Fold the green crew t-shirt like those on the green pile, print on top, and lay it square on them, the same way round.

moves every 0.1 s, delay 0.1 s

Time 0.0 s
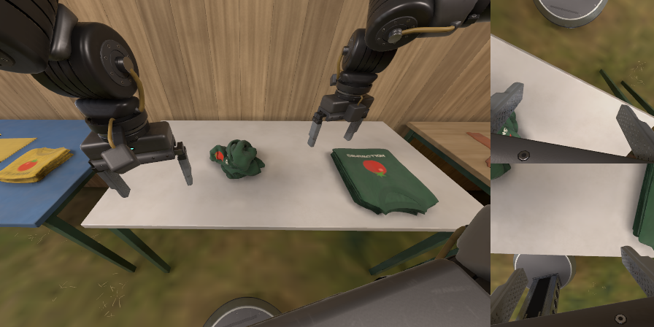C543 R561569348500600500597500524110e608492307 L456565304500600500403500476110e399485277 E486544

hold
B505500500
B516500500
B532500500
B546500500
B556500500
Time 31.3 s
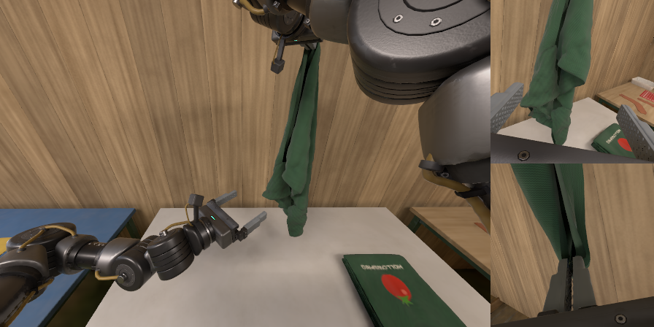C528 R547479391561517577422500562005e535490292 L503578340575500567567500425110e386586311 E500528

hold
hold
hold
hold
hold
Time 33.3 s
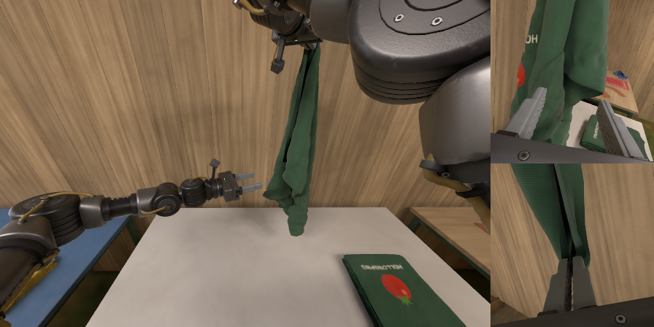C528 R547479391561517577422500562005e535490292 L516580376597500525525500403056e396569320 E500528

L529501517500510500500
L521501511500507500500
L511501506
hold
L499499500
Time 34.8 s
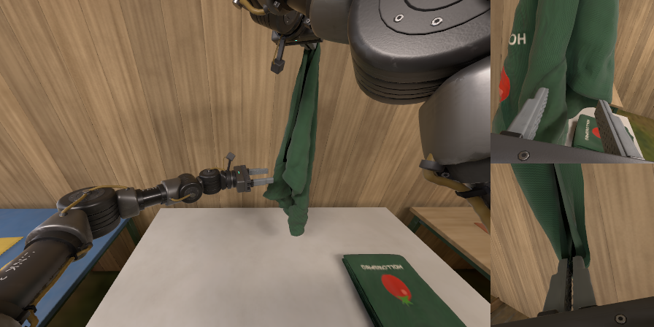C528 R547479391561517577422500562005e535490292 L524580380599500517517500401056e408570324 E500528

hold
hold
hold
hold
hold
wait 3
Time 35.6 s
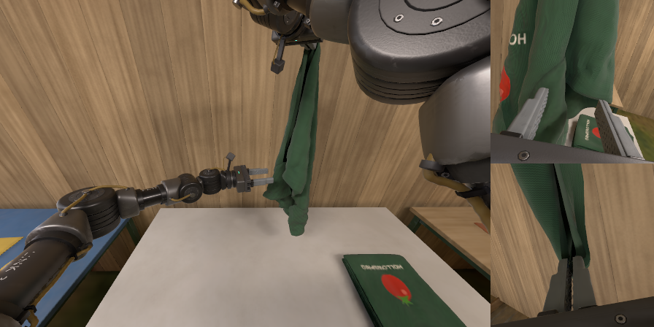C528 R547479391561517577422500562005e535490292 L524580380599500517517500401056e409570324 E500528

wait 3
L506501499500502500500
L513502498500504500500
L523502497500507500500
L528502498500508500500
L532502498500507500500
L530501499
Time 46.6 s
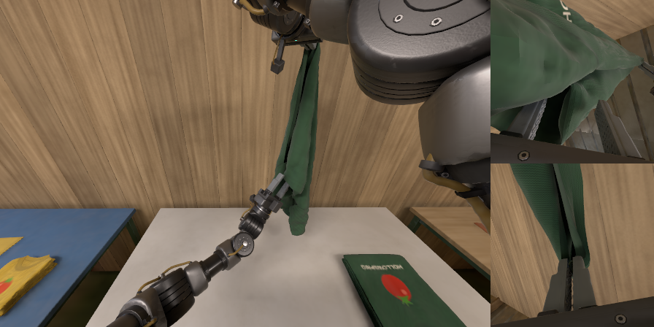C528 R547479391561517577422500562005e535490292 L539580379559429538440430462056e453620303 E500528

L505494503
hold
hold
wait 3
L499501500
hold
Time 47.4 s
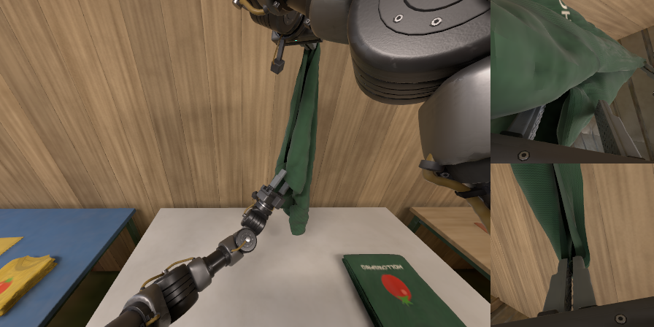C528 R547479391561517577422500562005e535490292 L540578379559429538440429462056e454619304 E500528

hold
hold
L500499499500500500460
L500499499500500500460
L500500499500500500460
L500500500500500500460
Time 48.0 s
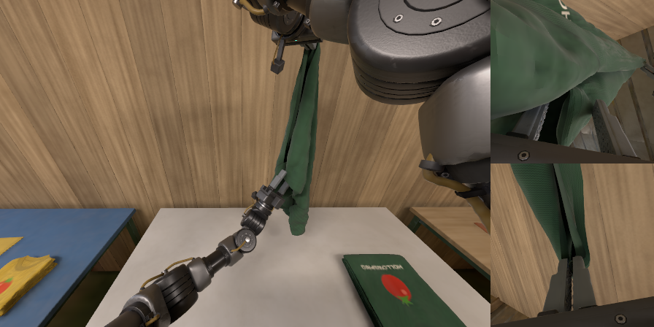C528 R547479391561517577422500562005e535490292 L540578379559429538440429462035e454619304 E500528

L500500500500500500472
hold
hold
hold
hold
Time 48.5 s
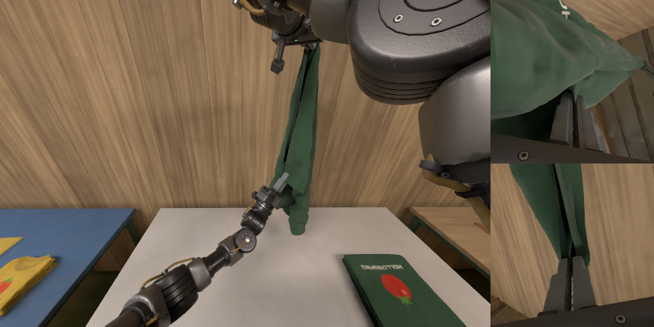C528 R547479391561517577422500562005e535490292 L540578379559429538440429462003e454619304 E500528

hold
R499501499500499500500 L492499495502499502500
R498503498500497500500 L484498489503497505500
R497505496499495500500 L473497482505495508500
R496506495499493500500 L466494477507494510500
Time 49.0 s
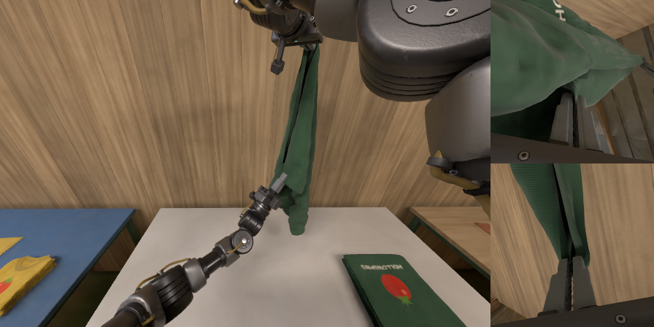C528 R547480390559518579420500560005e540487290 L536578377561431538445428459003e443621304 E500528

R496506494499492500500 L461493476508493511500
R496507494499491501500 L460492477508493511500e436495500
R496507495499491501500e524487489 L461492481508493512500
R496508496499491501500e523488488 L461491486508493512500
R496507495498491501500 L462490492508494512500
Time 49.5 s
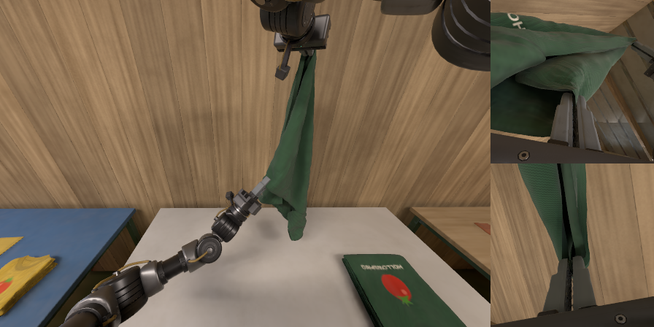C528 R545484388547519586412500548005e553480285 L517574367570439538466425443003e413618304 E500528

R495506495497490501500 L463489496508496513500
R495505495496489501500 L464487499509497514500
R495506496496488501500 L464486500508498514500
R496506496496487501500 L464485501508498514500
R496505496496487501500 L464483501508498514500
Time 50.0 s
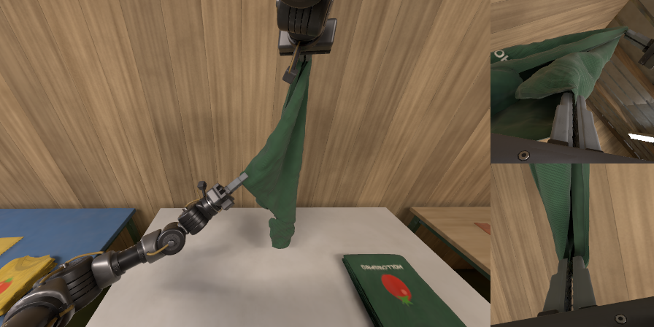C528 R542487386530525592405501531005e567477282 L498569365580451535487428432003e389604303 E500528

R495505495496488500500 L465483501508498514500
R495505495496488500500 L465482502508497515500
R495505495496488501500 L466482502508497515500
R495505496496487501500 L466481503508498514500
R496505496496487501500 L468482503508498514500
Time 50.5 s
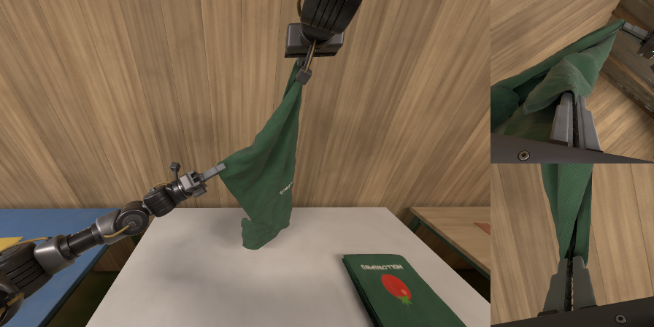C528 R540490384510532594401501511005e580478281 L481560366589468533507438422003e371586299 E500528

R496506496496488501500 L469482503508498514500
R496506496497488501500 L471483503508498515500
R495506496497488500500 L471484503508499514500e483466490
R495506495497487499500 L472484504509499514500
R496507495496487499500 L473485505509500514500
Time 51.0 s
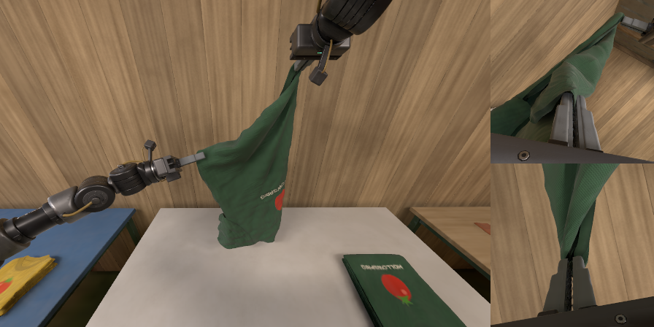C528 R537493382491538592401501490005e591481281 L465552368593485532522453414003e361570293 E500528

R496508496496487499500 L474484506509501515500
R496507496497487499500 L475485507508501515500
R496507496497487499500 L475485507508500514500
R497508496497487499500 L475485508508500514500
R496509495497487499500 L477485509509500515500
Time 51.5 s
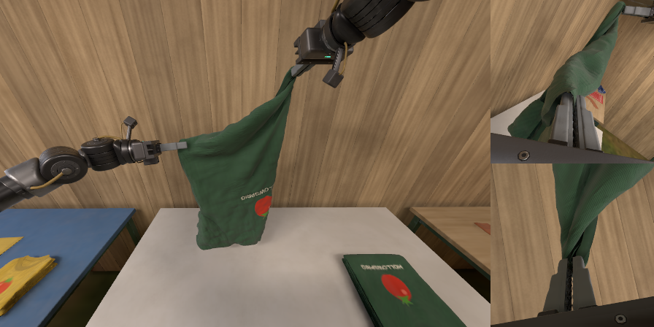C528 R535497380471544585405501468005e600486282 L452544372595503531531473409003e358556291 E500528

R496508495497487499500 L478485510509501515500
R496509495496487499500 L479486510508501514500
R497509496497488499500 L479486510508500514500
R497507496497490499500 L483488509507500512500
R498505497498492500500 L488491506505500509500
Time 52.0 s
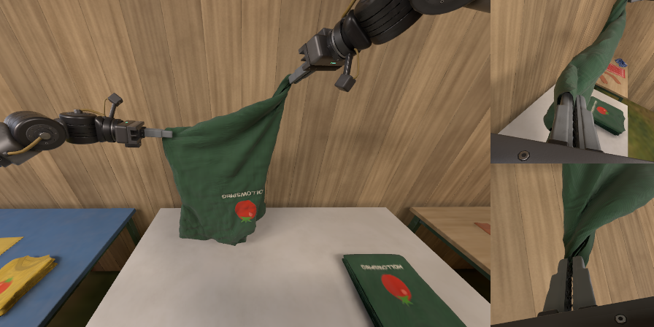C528 R533502378455549575415501448004e605490284 L441537377592521532534495406003e361541292 E500528

L494495503
R500501499500498500500
hold
hold
hold
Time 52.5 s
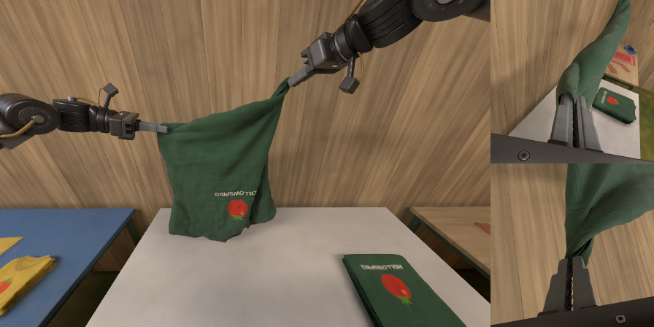C528 R533503377451550571418500443004e606491285 L439535378591526532534499406003e362539293 E500528

R500499499
hold
hold
L500500499501500501500
hold
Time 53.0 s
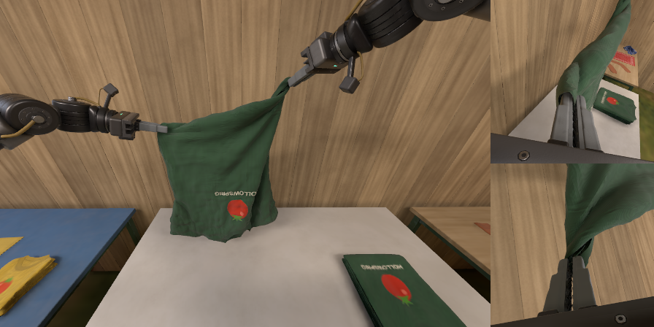C528 R533503377451550572418500443004e606491285 L439535378591526532534500406003e362539292 E500528

hold
hold
L500499500
hold
hold
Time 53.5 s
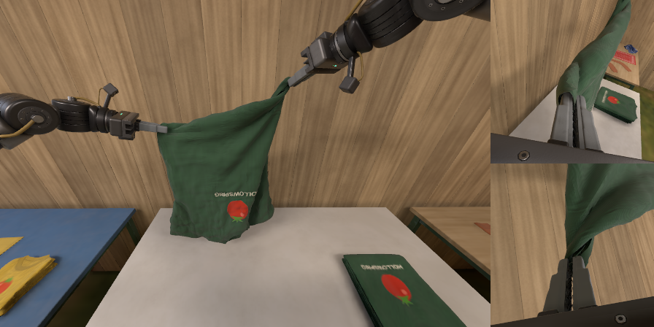C528 R533503377451550572418500443004e606491285 L439535378591526533534500406003e362538292 E500528

hold
hold
hold
hold
hold
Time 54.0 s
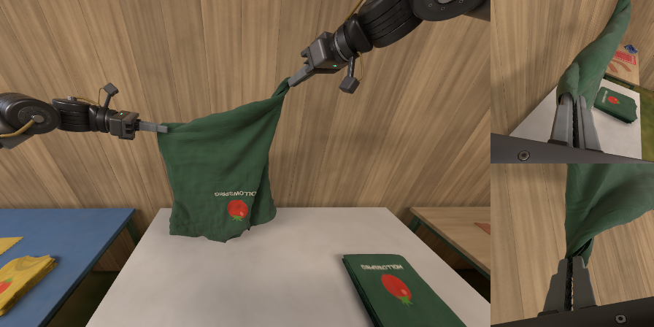C528 R533503377451550572418500443004e606491285 L439535378591526533534500406003e362538292 E500528

hold
hold
hold
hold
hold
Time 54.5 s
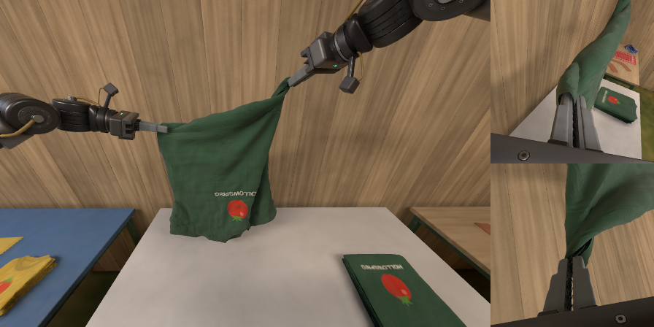C528 R533503377451550572418500443004e606491285 L439535378591526533534500406003e362538292 E500528

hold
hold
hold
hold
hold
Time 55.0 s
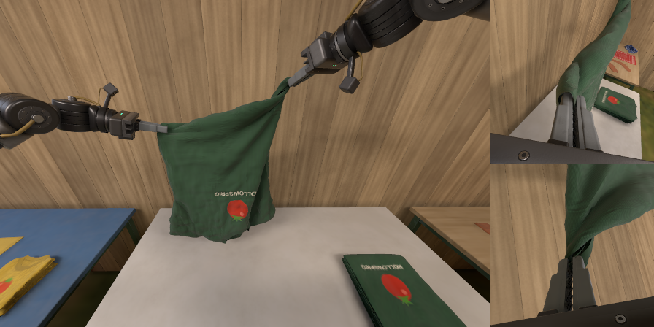C528 R533503377451550572418500443004e606491285 L439535378591526533534500406003e362538292 E500528

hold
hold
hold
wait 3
B503500500
B514500500
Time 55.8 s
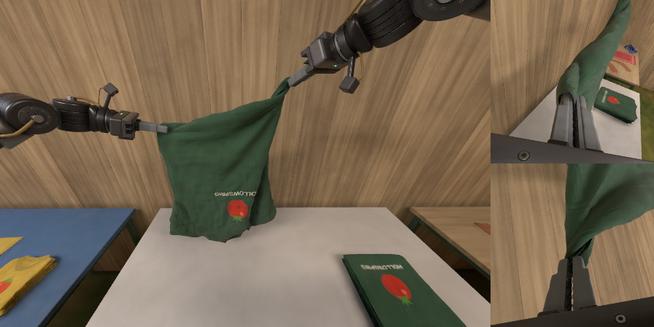C528 R533503377451550572418500443004e606491285 L439535378591526533534501406003e362538293 E500528

B527500500
B533500499
B528500499
B514500499
hold
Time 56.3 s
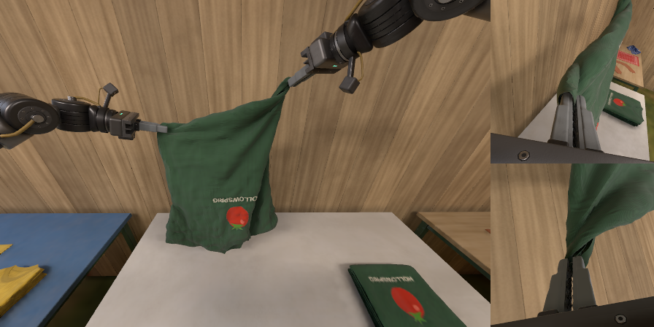C528 R533504377451551571418500443004e606491281 L439537378591526532533499406003e362538288 E500528

hold
hold
hold
hold
hold
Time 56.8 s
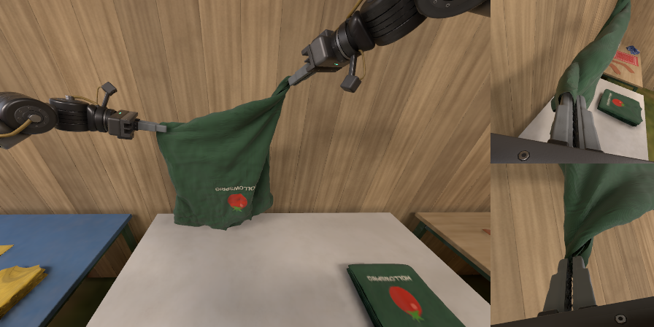C527 R533501377451549572417501444004e606491288 L439534378591526533534502406003e362539296 E500528

hold
hold
hold
R500495489 L500495490
L500497494
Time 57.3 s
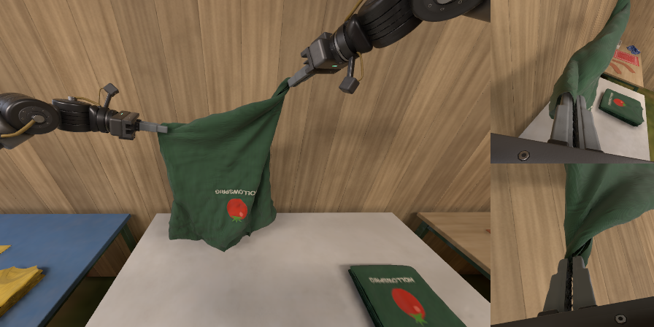C528 R533503377451550572418500443004e606491285 L439535378591526532534501406003e362538293 E500528

hold
hold
hold
hold
hold
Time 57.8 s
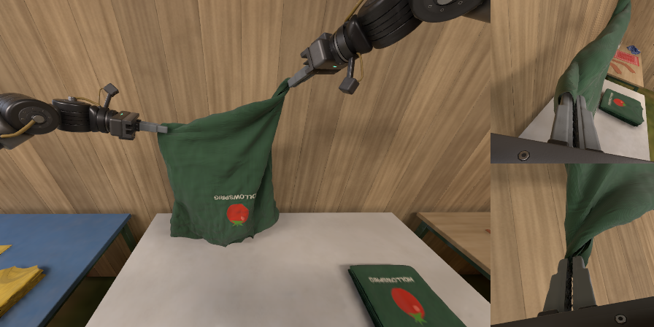C528 R533503377451550571418500443004e606491284 L439536378591526532534500406003e362538292 E500528

hold
hold
hold
hold
hold
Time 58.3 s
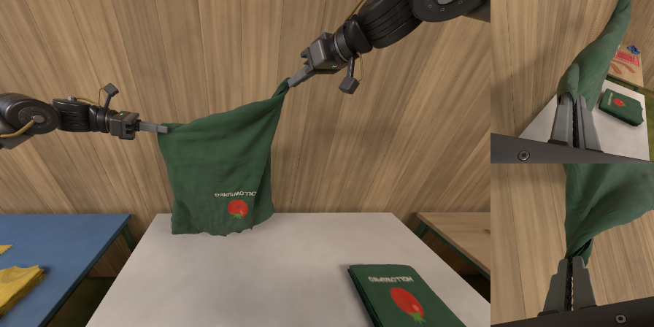C528 R533503377451550571418500443004e606491284 L439535378591526532534500406003e362538292 E500528

hold
hold
R501499499
hold
hold
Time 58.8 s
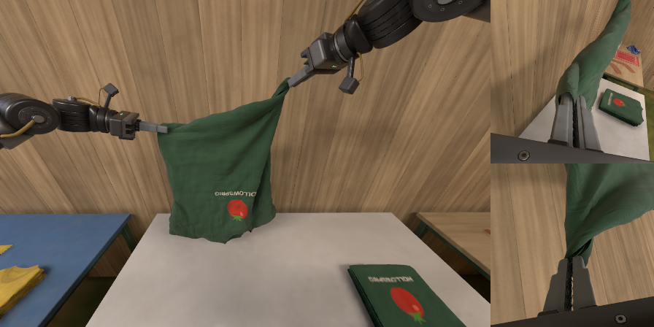C528 R533503378451550572418500443004e606491285 L439535378591526533534500406003e362538293 E500528

hold
hold
hold
hold
hold
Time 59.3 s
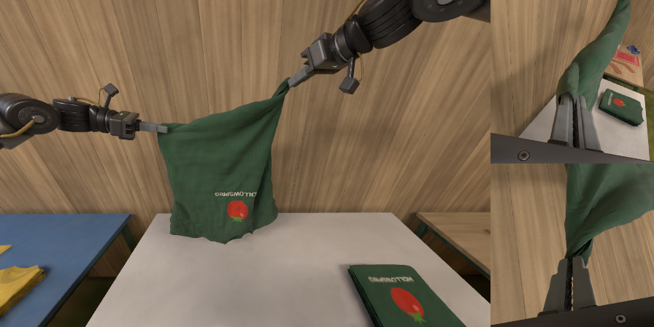C528 R533503378451550572418500443004e606491285 L439535378591526533534500406003e362538293 E500528

hold
hold
hold
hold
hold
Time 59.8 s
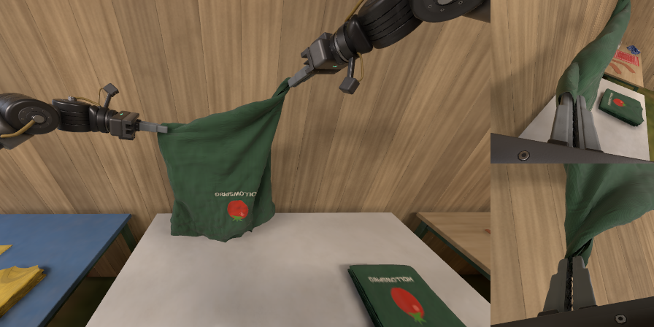C528 R533503378451550572418500443004e606491285 L439535378591526533534500406003e362538292 E500528

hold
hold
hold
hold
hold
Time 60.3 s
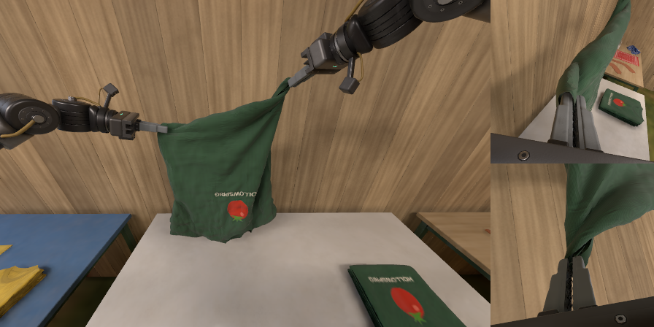C528 R533503378451550572418500443004e606491285 L439535378591526533534500406003e362538292 E500528

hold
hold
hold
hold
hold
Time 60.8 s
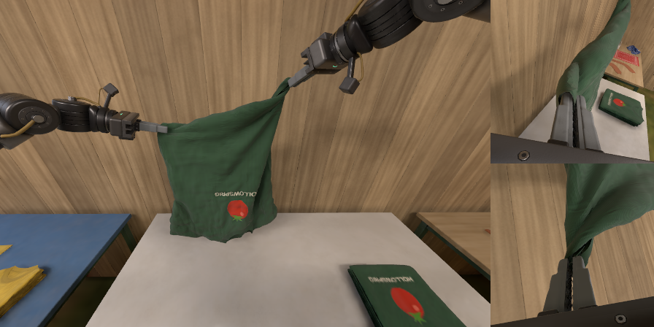C528 R533503378451550572418500443004e606491285 L439535378591526533534500406003e362538292 E500528

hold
E500510
E500534
E500563
E500581
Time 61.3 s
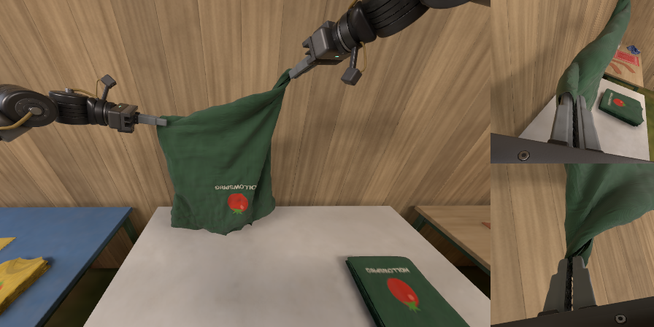C536 R533500379451550572417500444004e606488286 L439532380591526532534500406003e362535294 E500536

E500578
E500554
hold
hold
hold
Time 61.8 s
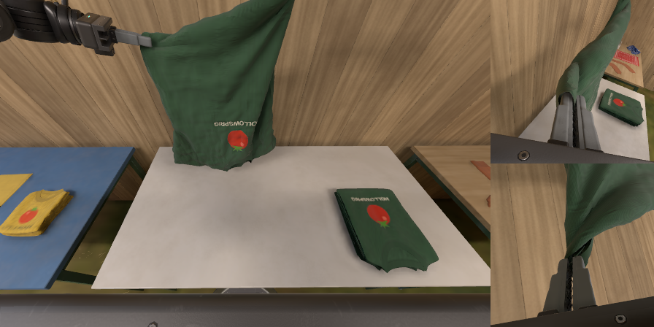C549 R533495382451550572417500444004e606484289 L439528382591526532534500406003e362531297 E500550

hold
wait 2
R500500509501501501500 L501500509500498500500
R501500521502503502500 L502500520500496500500
R501502536502506502500 L503501535501494499500
R502503546503508503500 L503503546501492499500
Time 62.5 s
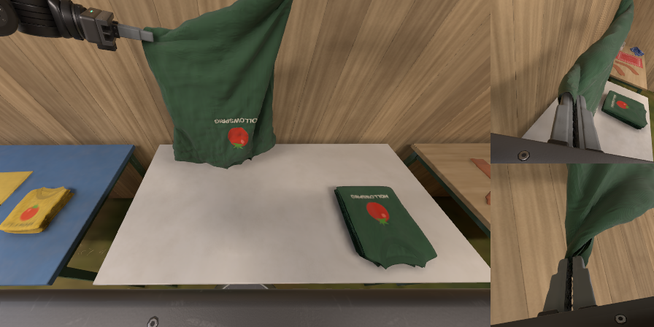C550 R533495389453548574415500447004e603485293 L440527390590525536538501407003e366530301 E500550

R502504551504509504500 L503504551501490499500
R502504551505509504500 L502504551501489499500
R503504550506510504500 L503504549502489498500
R503503548506510504500 L503505548502488498500
R503506548506511505500 L503506549502487498500
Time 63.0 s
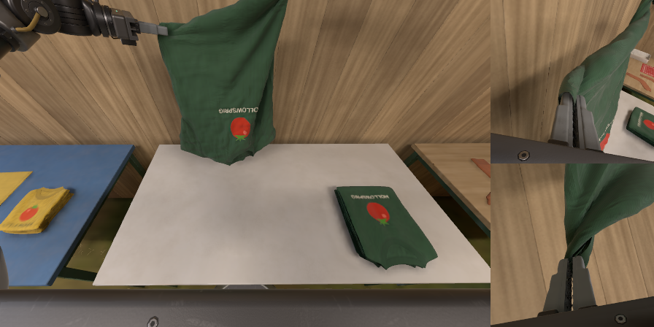C550 R534498414463540584408498461004e591490305 L441530414583522551553501415003e380530313 E500550

R503508549506512505500 L502508549502486498500
R504510549507513506500 L502511549502485498500
R504512548508514506500 L502512548502484498500
R505514543509516507500 L501514544502482498500
R505515537509517507500 L501516538502481498500
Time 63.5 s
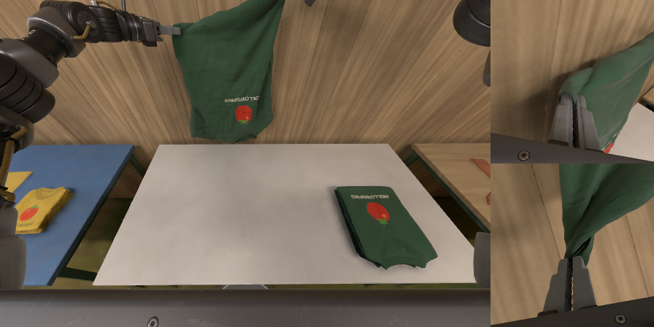C550 R537504440482525595402491484004e574501317 L443536440566518573574501433003e396533323 E500550

R505516527509517507500 L499518529502481497500
R504518518508517507500 L498518520502482498500
R504521505502514509500 L497521506501489501500
R503525493496511511500 L499525494499497504500
R503531479491508512500e514496498 L500530480498504506500
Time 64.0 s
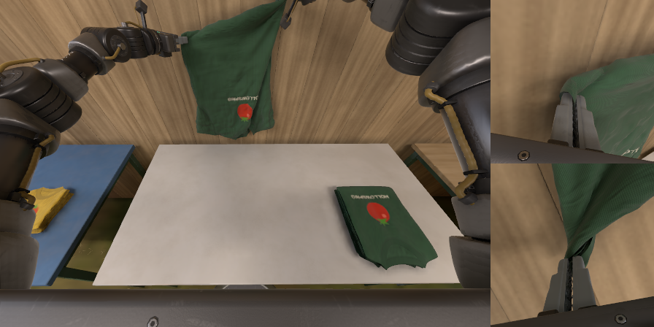C550 R539514445501519598403478505004e567510322 L443546446551517585586502448003e397541324 E500550

R502532471490506512500 L501531472497507507500
R503520477493504508500 L500521477
L500509489499503502500
L501501498
hold
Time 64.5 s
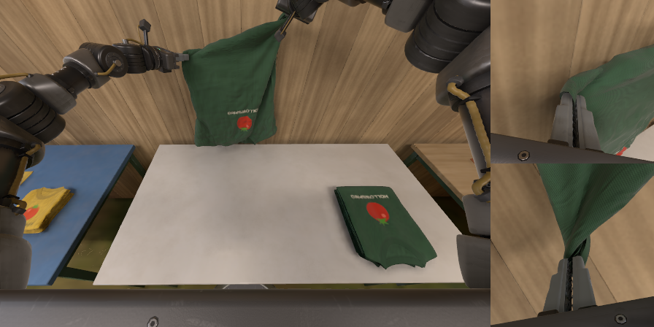C550 R539523438504529596406468514004e573509321 L443555439555522580582506442003e389544321 E500550

hold
hold
hold
R500499498500500500500 L500497498
hold
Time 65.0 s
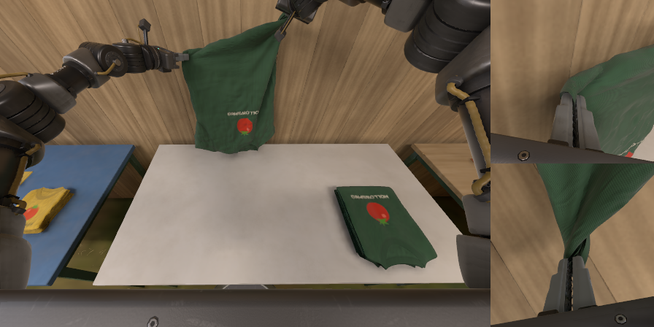C550 R539523438504529596406468513004e573509321 L443555439555522580581506442003e389544321 E500550

R501499499
hold
R501499499
hold
hold
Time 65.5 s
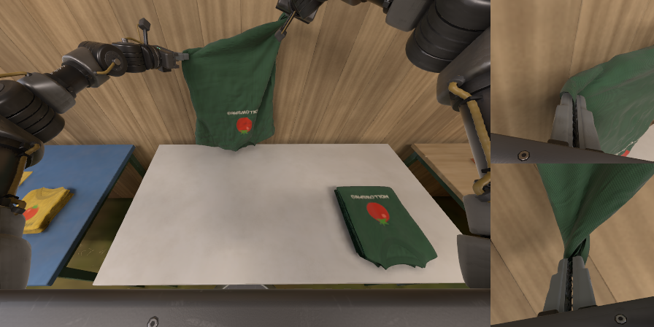C550 R539523437504529596406468513004e574508321 L443555438555522580581506442003e389544321 E500550

hold
hold
hold
hold
R500512485497502504500 L500512485498502503500
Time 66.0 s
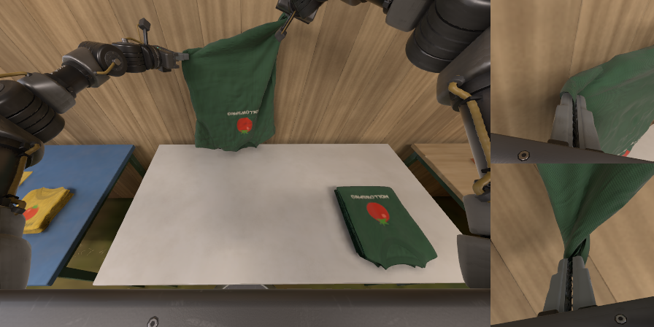C550 R539523437504529596406468513004e574509321 L443555438555522580581506442003e389544321 E500550

R501525470493503508500 L500525470497505505500
R501531460491504509500 L499533460497506506500
R501530458491504509500 L500531458498507506500
R500531459492504509500 L500531459498507506500
R501531460492503509500e520503496 L500532460497507505500
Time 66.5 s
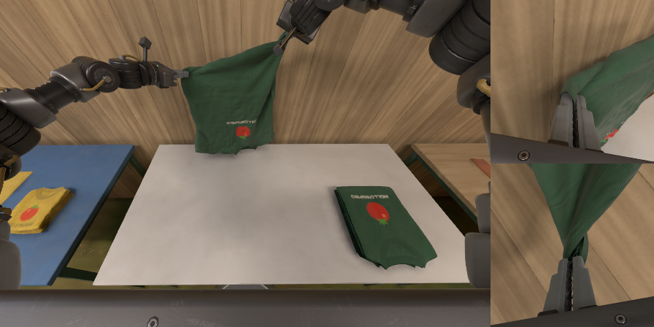C550 R539537420504541591413457523004e586510320 L443569421560531574575511435003e375549312 E500550

R501532461491503508500e517502496 L501532461497506505500
R501531460491504508500e514503497 L501532461497506506500
R501532460491504509500e513504498 L501532460498507506500
R500532460491504510500e510495494 L500533460498507506500
R501534461490507510500e504485491 L500534461498507507500
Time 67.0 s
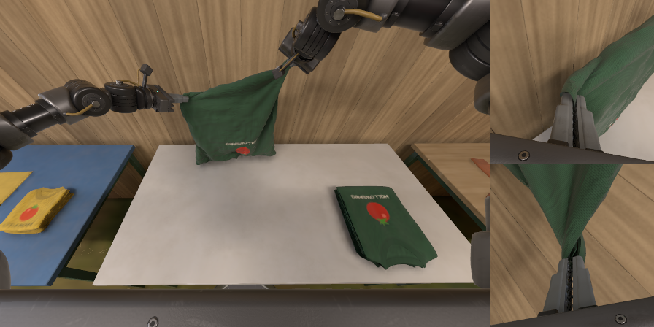C550 R539553401502554584422448534004e593510317 L443585402564540566566515427003e365553303 E500550

R501534462490510510500e495478490 L500534463498508507500
R501535462490512511500e491478491 L500535463498508508500
R501535463490513511500e489480492 L501536463498508508500
R502535463489513511500e490487495 L501535463499508508500
R502535463489513511500e493495499 L501535463499509508500
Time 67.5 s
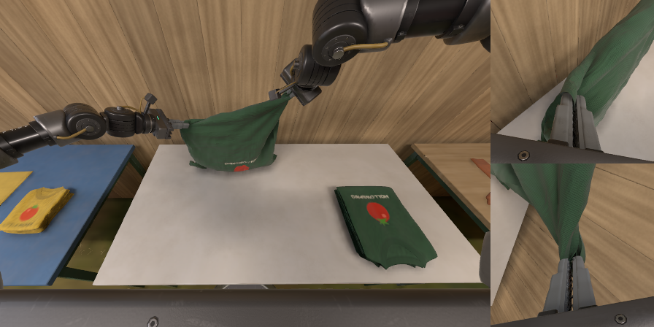C550 R540570382505567574441443557004e590501314 L443603383566550556554521418003e359556295 E500550

R502534464490513511500e492495499 L501535464499508508500
R502535464490513511500e493498501 L501535464499508508500
R501535464490513511500e496504504 L501535463499508508500
R500535464490513511500e500510507 L501535463499508508500
R501536464490514511500e501513508 L501535464499508508500
